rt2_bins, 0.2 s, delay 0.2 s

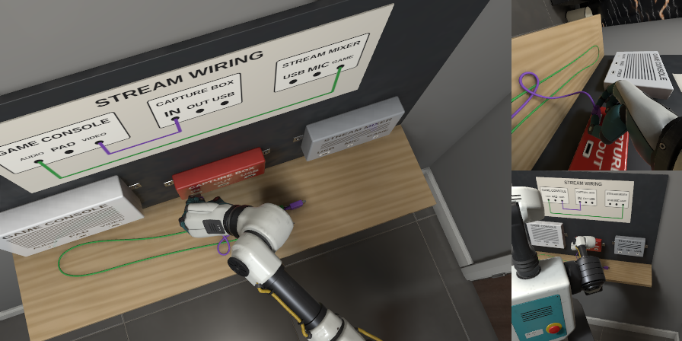R 668 -297 967, 61 -34 -71, 46 89 -2, 9, tips 17 30 107, 18 61 109, 6 46 63, -11 43 55, -22 42 50. Base. Camera 419 -185 2037, 19 -22 -96, -76 -65 0

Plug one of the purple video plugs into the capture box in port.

0 129 127 128 128 128 128 255 128 128 128 128 128 128 128 128 128 128 128 128 128 128 128 128 128 128
